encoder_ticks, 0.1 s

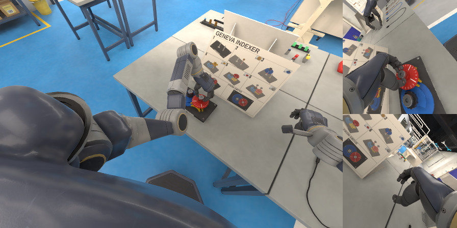R joints 71 85 -118 103 9 -35 82, 550 -328 136, 34 -9 -94, 94 2 34, 43, tips 15 18 124, 24 76 125, 6 76 125, -10 40 66, -22 39 60. L joints -21 51 39 56 7 -107 -97, 550 72 92, 0 0 -100, 8 100 0, 26, tips 15 -26 124, 24 -67 125, 6 -67 125, -10 -43 56, -22 -41 51. Torso joints 596. Camera 95 27 661, 45 22 -87, 43 -90 0
2861,3015,710,3218,2153,1650,2986,43,15,18,124,24,76,125,6,76,125,-10,40,66,-22,39,60,1813,2633,2490,2684,2132,835,940,26,15,-26,124,24,-67,125,6,-67,125,-10,-43,56,-22,-41,51,596

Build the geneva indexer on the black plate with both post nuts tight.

2861,3014,710,3218,2152,1650,2986,43,16,19,124,24,76,125,6,76,125,-10,40,66,-21,39,60,1717,2553,2564,2859,2120,936,1166,30,15,-24,124,24,-69,125,6,-68,125,-10,-43,56,-21,-41,51,596
